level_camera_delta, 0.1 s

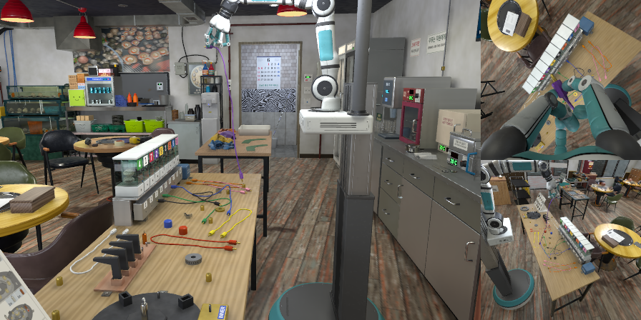R -144 -168 1871, -47 86 22, 78 51 -36, 39, tips 0 28 100, 14 -2 144, 16 22 108, -16 22 109, -13 -2 143. Base. Camera 1418, 0 21 98, 100 1 0

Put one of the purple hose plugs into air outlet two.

R500500501500500500499t500500499i485502491m500500500r500500500l515501491 B500499500
